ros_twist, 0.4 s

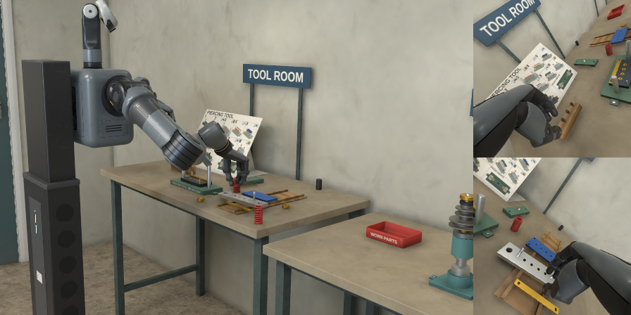R 466 -248 908, 6 -1 -100, 100 0 6, 18, tips 17 30 124, 25 64 125, 6 64 125, -13 40 66. L 569 390 1014, -1 0 -100, -89 46 0, 18, tips 17 -30 123, 25 -64 124, 6 -64 125, -13 -40 67. Base. Camera -763 -1735 1393, 63 75 -20, 77 -64 1

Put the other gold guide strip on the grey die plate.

right_twist: {linear: {x: -0.009, y: -0.039, z: -0.096}, angular: {x: 0.00, y: 0.00, z: 0.00}}
right_gripper: {position: 0.018}
right_thumb: {thumb_x: 0.000, thumb_y: 0.000, thumb_z: 0.000}
right_index: {index_x: 0.000, index_y: 0.000, index_z: 0.000}
right_middle: {middle_x: 0.000, middle_y: 0.000, middle_z: 0.000}
right_ring: {ring_x: 0.000, ring_y: 0.000, ring_z: 0.000}
left_twist: {linear: {x: 0.000, y: 0.000, z: 0.000}, angular: {x: 0.00, y: 0.00, z: 0.00}}
left_gripper: {position: 0.018}
left_thumb: {thumb_x: 0.000, thumb_y: 0.000, thumb_z: 0.000}
left_index: {index_x: 0.000, index_y: 0.000, index_z: 0.000}
left_middle: {middle_x: 0.000, middle_y: 0.000, middle_z: 0.000}
left_ring: {ring_x: 0.000, ring_y: 0.000, ring_z: 0.000}
cmd_vel: {linear: {x: 0.000, y: 0.000}, angular: {z: 0.000}}
